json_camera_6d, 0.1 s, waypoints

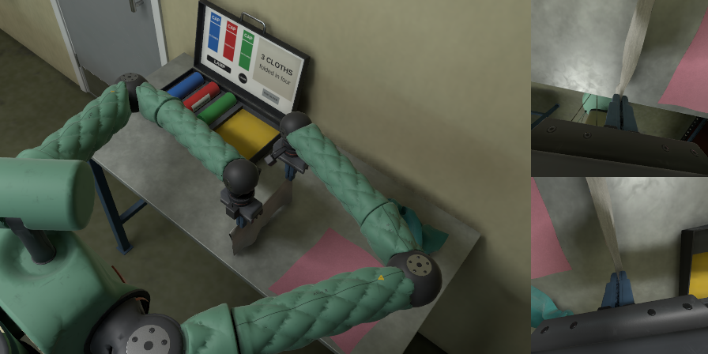R 74 -5 1493, -4 61 79, -78 -52 36, 2. L -67 126 1387, -3 61 79, 77 52 -37, 2. Base. Camera 1317, 3 -61 -79
{"right": {"position": [0.074, -0.005, 1.493], "rotation": [-0.628, 0.604, -0.491, -0.778, -0.516, 0.360], "gripper": 0.002}, "left": {"position": [-0.067, 0.126, 1.387], "rotation": [0.638, -0.598, 0.485, 0.769, 0.522, -0.369], "gripper": 0.002}, "base": [0.000, 0.000, 0.000]}

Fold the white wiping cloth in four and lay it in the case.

{"right": {"position": [0.084, -0.002, 1.483], "rotation": [-0.602, 0.626, -0.495, -0.798, -0.491, 0.350], "gripper": 0.005}, "left": {"position": [-0.057, 0.129, 1.376], "rotation": [0.639, -0.596, 0.487, 0.769, 0.476, -0.426], "gripper": 0.005}, "base": [0.000, 0.000, 0.001]}
